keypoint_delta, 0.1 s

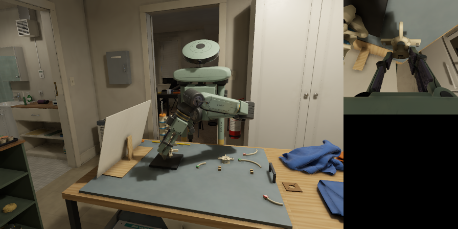R -52 339 790, -55 83 -6, 17 4 -98, 41. Base. Camera 1355, -1 24 97, 100 4 0

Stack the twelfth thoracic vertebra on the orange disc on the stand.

R505438506499495506489497524
